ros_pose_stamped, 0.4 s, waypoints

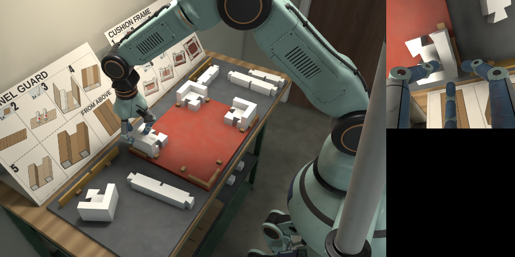R 518 159 94, -1 -1 -100, 72 70 -1, 42, tips 0 -30 146, 25 14 146, -25 15 146. Base. Camera -5 645 782, 39 -60 -70, -85 -53 -1
pose: {position: {x: 0.5183, y: 0.1594, z: 0.0937}, orientation: {x: -0.389, y: -0.921, z: 0.006, w: 0.002}}
gripper: {position: 0.0420}
thumb: {thumb_x: 0.0000, thumb_y: -0.0296, thumb_z: 0.1461}
index: {index_x: 0.0249, index_y: 0.0143, index_z: 0.1460}
middle: {middle_x: -0.0246, middle_y: 0.0145, middle_z: 0.1460}
base: {forward: 0.0000, left: 0.0000, turn_left: 0.000}

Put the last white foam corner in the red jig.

pose: {position: {x: 0.5017, y: 0.2061, z: 0.1119}, orientation: {x: -0.577, y: -0.817, z: 0.005, w: 0.002}}
gripper: {position: 0.0434}
thumb: {thumb_x: 0.0000, thumb_y: -0.0301, thumb_z: 0.1471}
index: {index_x: 0.0253, index_y: 0.0146, index_z: 0.1469}
middle: {middle_x: -0.0258, middle_y: 0.0154, middle_z: 0.1460}
base: {forward: -0.0001, left: 0.0000, turn_left: 0.000}
